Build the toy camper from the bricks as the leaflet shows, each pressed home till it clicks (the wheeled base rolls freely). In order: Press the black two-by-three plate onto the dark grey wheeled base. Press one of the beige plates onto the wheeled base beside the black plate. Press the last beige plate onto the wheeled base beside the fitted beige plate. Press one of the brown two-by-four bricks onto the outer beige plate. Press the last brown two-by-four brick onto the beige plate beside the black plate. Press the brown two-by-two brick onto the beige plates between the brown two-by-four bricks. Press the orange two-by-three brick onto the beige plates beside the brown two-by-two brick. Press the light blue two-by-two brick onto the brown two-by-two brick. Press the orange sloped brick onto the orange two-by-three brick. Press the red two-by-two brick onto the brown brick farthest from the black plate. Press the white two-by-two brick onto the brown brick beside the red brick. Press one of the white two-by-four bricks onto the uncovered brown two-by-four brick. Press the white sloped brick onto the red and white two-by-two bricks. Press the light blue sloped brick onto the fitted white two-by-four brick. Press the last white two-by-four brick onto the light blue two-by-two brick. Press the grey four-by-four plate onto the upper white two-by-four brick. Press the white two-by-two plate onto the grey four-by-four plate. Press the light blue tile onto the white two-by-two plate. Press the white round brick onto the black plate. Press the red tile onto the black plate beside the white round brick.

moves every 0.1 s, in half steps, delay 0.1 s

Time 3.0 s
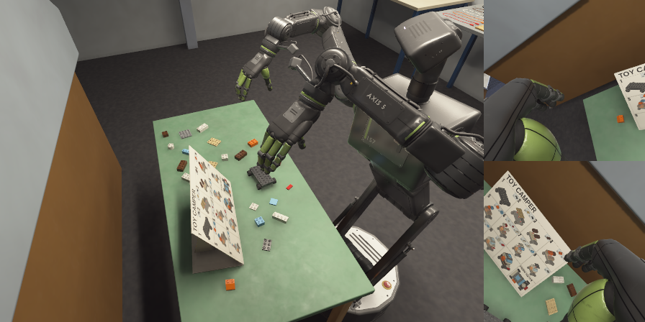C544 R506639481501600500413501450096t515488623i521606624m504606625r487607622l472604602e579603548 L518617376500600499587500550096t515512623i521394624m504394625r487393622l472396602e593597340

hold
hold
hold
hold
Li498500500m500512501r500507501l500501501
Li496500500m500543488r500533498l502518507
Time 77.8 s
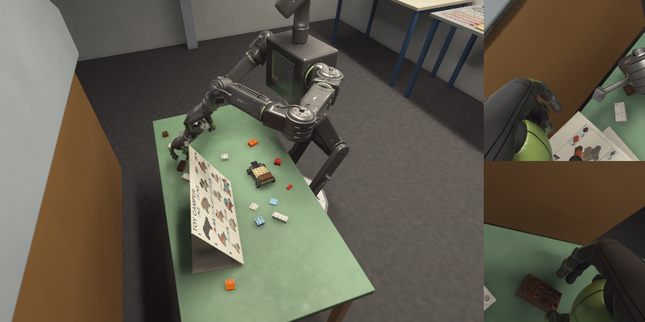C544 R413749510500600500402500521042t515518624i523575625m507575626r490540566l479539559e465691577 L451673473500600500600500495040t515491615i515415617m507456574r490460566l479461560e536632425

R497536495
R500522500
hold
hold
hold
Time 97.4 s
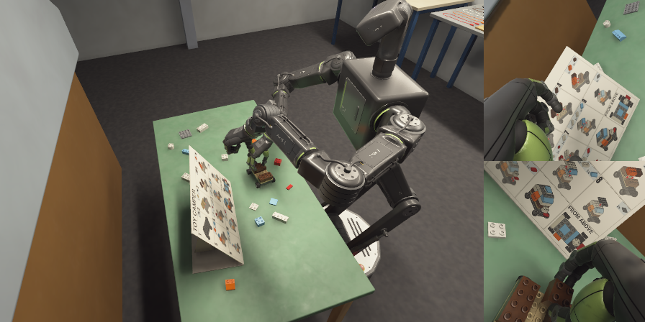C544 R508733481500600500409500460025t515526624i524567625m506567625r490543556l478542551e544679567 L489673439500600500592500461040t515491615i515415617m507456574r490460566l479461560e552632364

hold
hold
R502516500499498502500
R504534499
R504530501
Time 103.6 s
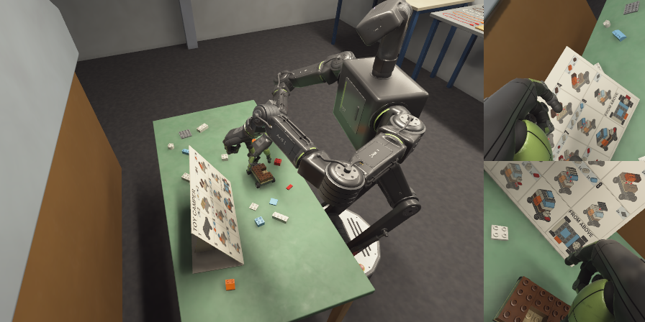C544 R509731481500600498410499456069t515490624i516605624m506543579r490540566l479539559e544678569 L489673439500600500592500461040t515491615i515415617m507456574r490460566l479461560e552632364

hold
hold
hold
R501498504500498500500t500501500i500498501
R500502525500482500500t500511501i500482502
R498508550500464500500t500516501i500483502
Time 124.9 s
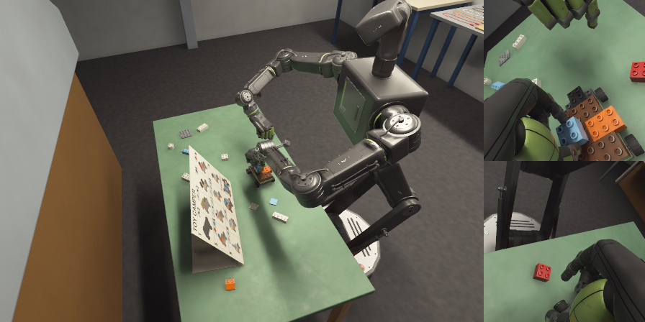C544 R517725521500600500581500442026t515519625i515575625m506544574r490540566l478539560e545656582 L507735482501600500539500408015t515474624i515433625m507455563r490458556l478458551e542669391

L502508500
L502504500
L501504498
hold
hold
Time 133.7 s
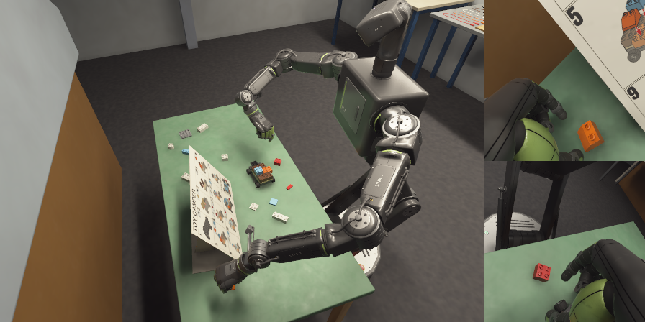C544 R517725521500600500581500442026t515519625i515575625m506544574r490540566l478539560e545656582 L476747357500600500600500509027t515482624i515424625m507457574r490460566l479461559e569665355

L502534510
L503518503
L502504501
hold
hold
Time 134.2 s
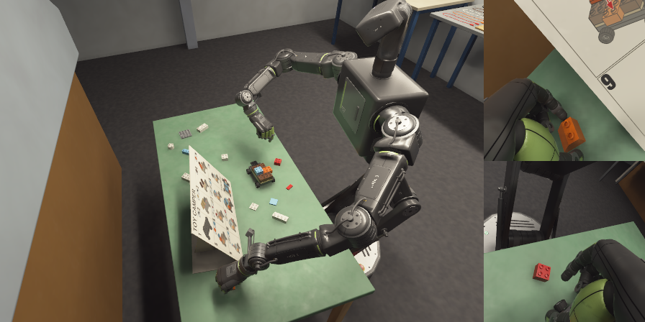C544 R517725521500600500581500442026t515519625i515575625m506544574r490540566l478539560e545656582 L476752358500600500600500509027t515482624i515424625m507457574r490460566l479461559e567668357

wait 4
Lt500495500i500504500
hold
Lt500495500i500504500
Lt500496500i500504500
Lt500496500
Lt500496500i500504500
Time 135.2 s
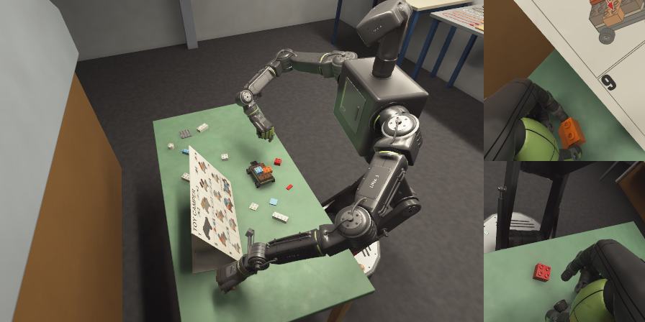C544 R517725521500600500581500442026t515519625i515575625m506544574r490540566l478539560e545656582 L476752358500600500600500509018t515476624i515430625m507457574r490460566l479461559e567668357

Lt500499500
Lt500493498i501507498m500500499l500499500
Lt501483495i502516495m500500497r500500497l501499498
Lt503475492i504523493m500500497
L504482501m500500497r500500497l501500497
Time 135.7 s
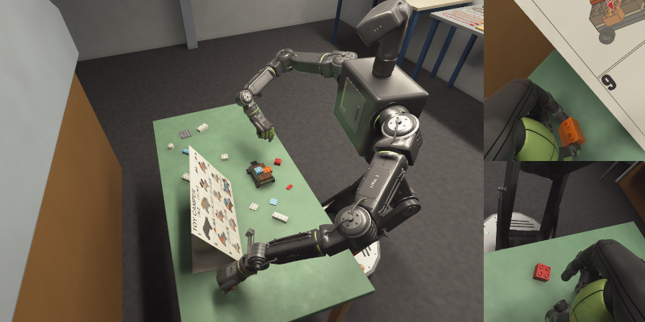C544 R517725521500600500581500442026t515519625i515575625m506544574r490540566l478539560e545656582 L476752358500600500600500509014t515473624i515432625m507457571r490460563l479461558e567668357

L509458502t502476492i503523493m500500497r500500497
L526436504500498500500m500500497r500500497l500500498
L553424508500494500500i503523492m500500497r500500497l500500498
L574420509500494500500
L582422509502494500500m500500497r500499497l500499498
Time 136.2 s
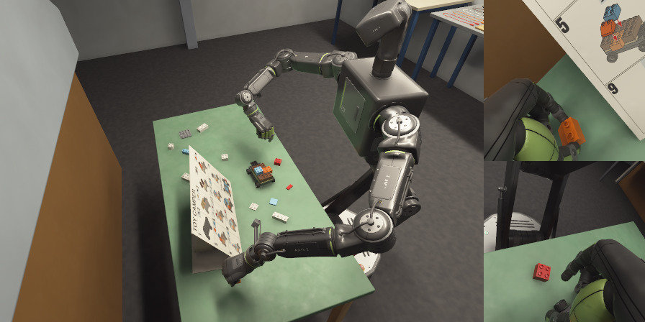C544 R517725521500600500581500442026t515519625i515575625m506544574r490540566l478539560e545656582 L488734359499600499599501512013t515472624i516432625m507457567r491460559l479461554e580659346

L574434509502494500500
L556450509
L532470506501498498500t503477492m500499498r499499499l500499498
L514488505
L505496503
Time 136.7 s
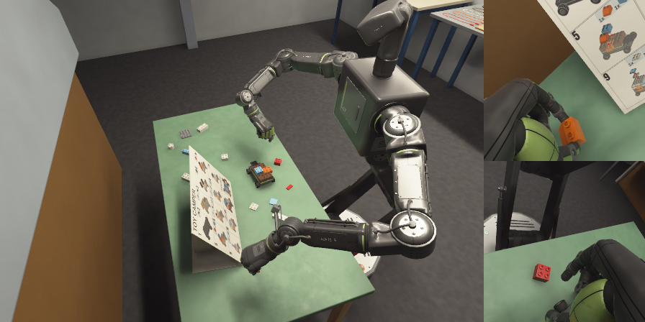C544 R517725521500600500581500442026t515519625i515575625m506544574r490540566l478539560e545656582 L498725361500600500599500515014t515472624i516432625m507456563r490458557l478459551e592653341

Lm500499499r500499499
hold
B500499500
B499494501
B497487502
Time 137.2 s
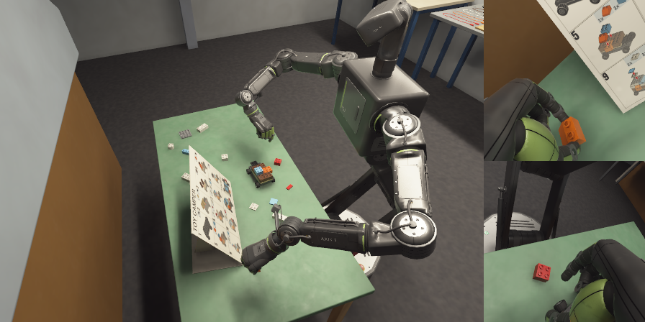C544 R517725521500600500582500442026t515519625i515575625m506544574r490540566l478539560e545656583 L499725361500600501599500515014t515472624i516432625m507455562r490458556l478459551e592652342

B495481503
L502494508498500500500 B493475504
B492468505
B491463506
B490458507
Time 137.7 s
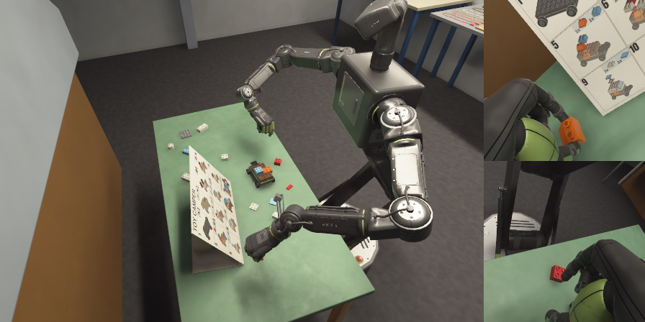C544 R519725537500600500583500444026t515519625i515575625m506544574r490540566l478539560e545656597 L503725377500600500599500517014t515472624i516432625m507455562r490458556l478459551e596653357

B488453508
B487448509
B487444509
B486440510
B485438510
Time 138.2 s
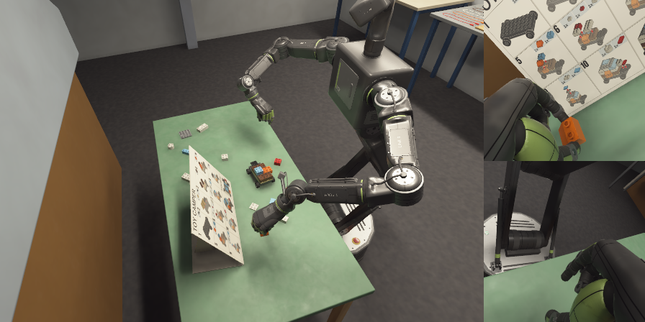C544 R520725565500600500585500447026t515519625i515575625m506544574r490540566l478539560e544656624 L510725404500600500598500521014t515472624i516432625m507455562r490458556l478459551e603653386

B484436511
B484434511
B484432511
B484432511
B483432511
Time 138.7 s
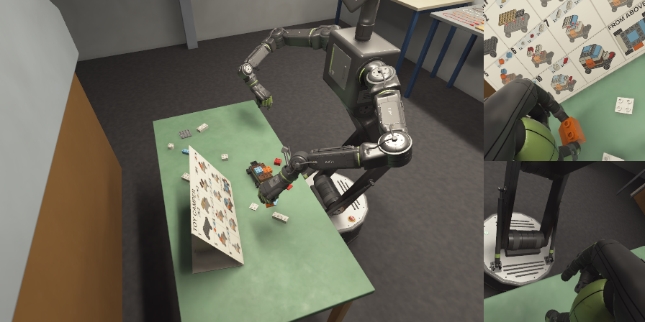C544 R520725594500600500587500450026t515519625i515575625m506544574r490540566l478539560e542656658 L516725433500600500597500524014t515472624i516432625m507455562r490458556l478459551e611653423

B484433511
B484435511
B485437511
B485439510
Lt504477493r500499500 B486443509
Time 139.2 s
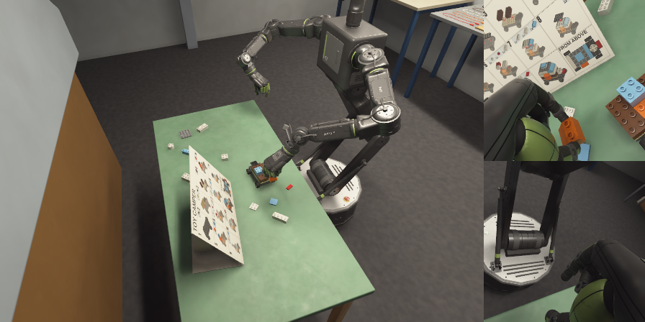C544 R519725630500600500589500454026t515519625i515575625m506544574r490540566l478539560e538656691 L522725469500600500596500529014t515472624i516432625m507455562r490458556l478459551e617653459

B487447508
B488451508
B489455508
B491461507
B492467505
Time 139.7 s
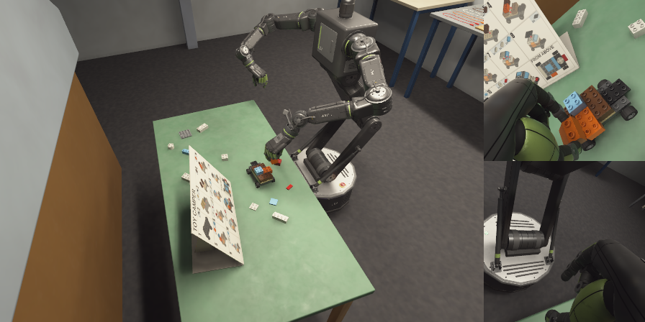C544 R517725651500600500590500456026t515519625i515575625m506544574r490540566l478539560e535656715 L525725490500600500595500531014t517472624i516432625m507455562r490457556l478459551e620653485

B493473504
B494478504
B496485503
B498492501
hold
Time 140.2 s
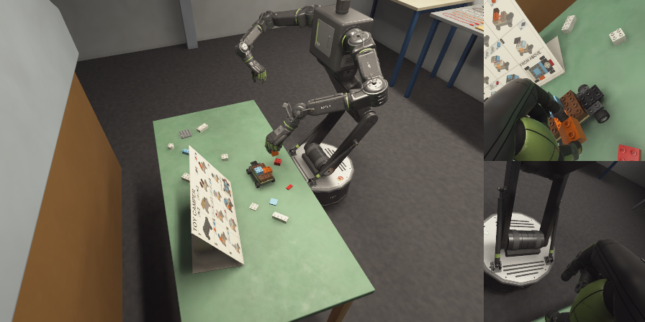C544 R516725661500600500590500457026t515519625i515575625m506544574r490540566l478539560e533656725 L526725500500600500595500532014t517472624i516432625m507455562r490457556l478459551e621653496

hold
Lt501477492
hold
hold
hold
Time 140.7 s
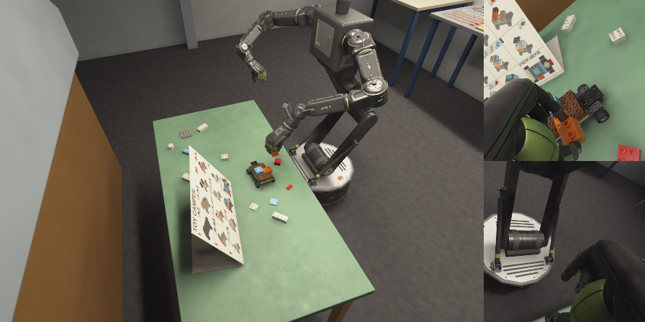C544 R516725660500600500590500457026t515519625i515575625m506544574r490540566l478539560e533656725 L526725499500600500595500532014t516472624i516432625m507455562r490457556l478459551e621653496

hold
hold
L499498494500480500500
L494500491500460500500
L491500488500442500500
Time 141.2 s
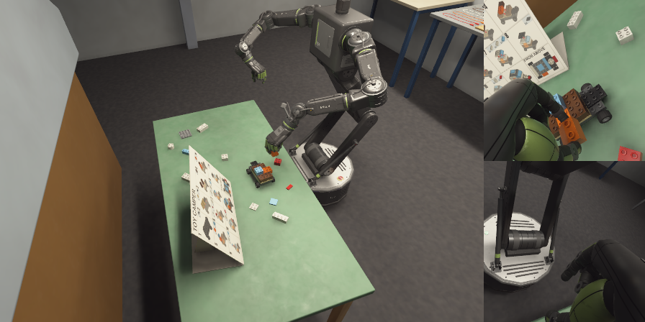C544 R516725660500600500590500457026t515519625i515575625m506544574r490540566l478539560e533656725 L525725498500600500589500546014t516472624i516432625m507455562r490457556l478459551e620654496

L487500482500428500500
L487500479498422499500
L487502479498422499500
L487500481498420499500e428518524
L487502481500420498500
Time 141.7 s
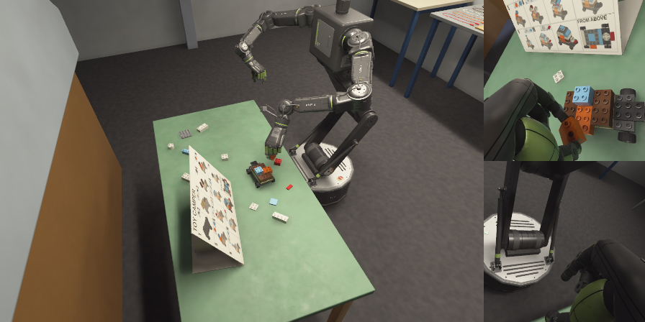C544 R516725660500600500590500457026t515519625i515575625m506544574r490540566l478539560e533656725 L521726492500600500530500595014t516472624i516432625m507455562r490457556l478459551e605660501

L485500479500422500500
L487500481498422499500
L487504482498424499500
L490510484500434500500
L495524489500458500500
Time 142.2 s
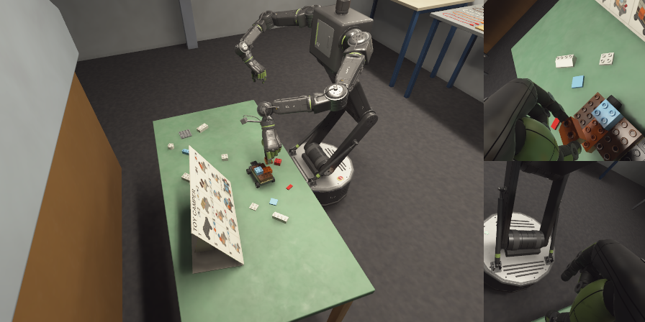C544 R516725660500600500590500457026t515519625i515575625m506544574r490540566l478539560e533656725 L517729486500600501464499593014t516472624i516432625m507455562r490457556l478459551e586665512

L499534496500482498500
L502526500498494499500
hold
hold
hold
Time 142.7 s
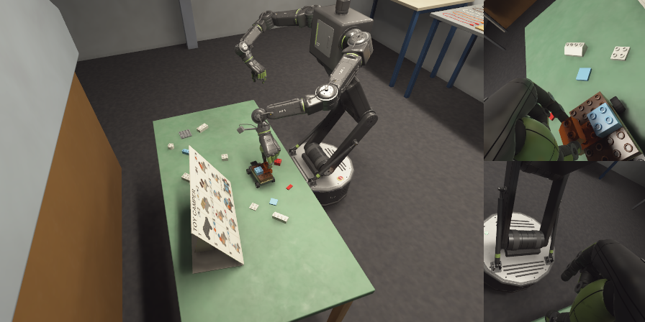C544 R516725660500600500590500457026t515519625i515575625m506544574r490540566l478539560e533656726 L517733486500600500459501591014t516472624i516432625m507455562r490457556l478459551e582668515

L502508501500502500500
L503518503500504500500e495502505
L503516503
L502506500500502500500
L502504500
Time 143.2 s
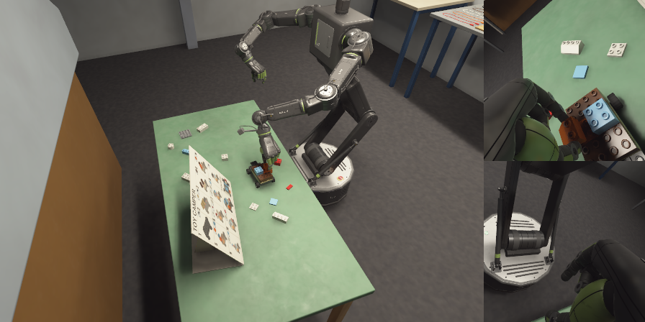C544 R516725660500600500590500457026t515519625i515575625m506544574r490540566l478539560e533656725 L517737486501600500462501592014t516472624i516432625m507455562r490457556l478459551e582668516

L502502501
hold
hold
L502500500
hold
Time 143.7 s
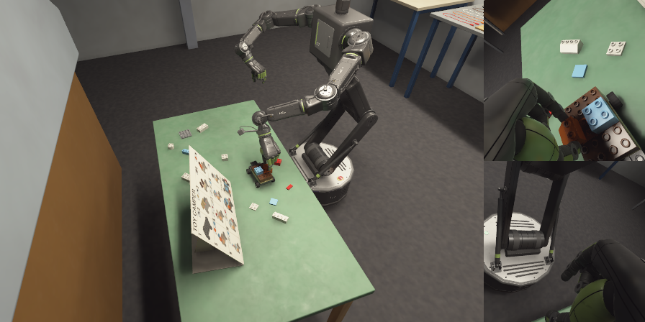C544 R516725660500600500590500457026t515519625i515575625m506544574r490540566l478539560e533656725 L517737486501600500462501592014t516472624i516432625m507455562r490457556l478459551e581668516

hold
L502508501
L502518501499500502500
L504524501
L506526501500500502500
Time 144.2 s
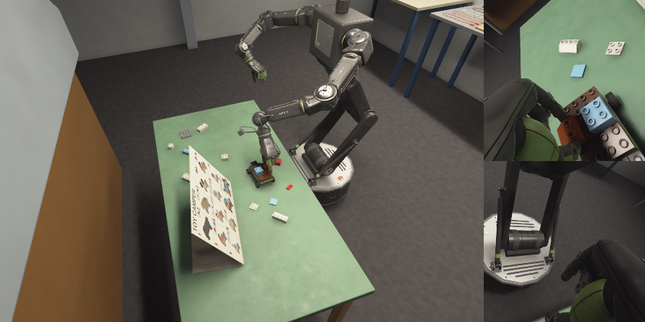C544 R517725661500600500590500457026t515519625i515575625m506544574r490540566l478539560e533656725 L517738486499600498461501592014t516472624i515432625m507455562r490457556l478459551e581669517

L504524501
hold
L502512500
L502502500501500498500
L504500499
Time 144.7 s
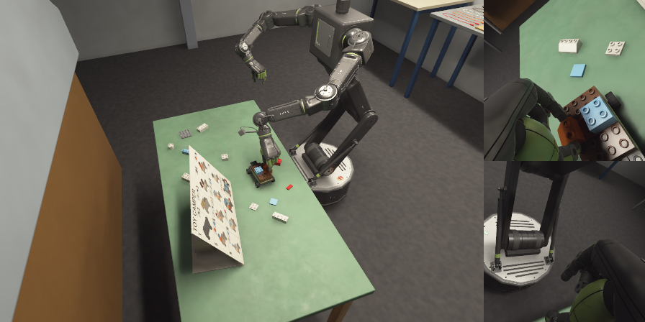C544 R516725660500600500590500457026t515519625i515575625m506544574r490540566l478539560e533656725 L517738486499600499461501592014t516473624i515432625m507455562r490457556l478459551e581669517

hold
hold
hold
hold
hold
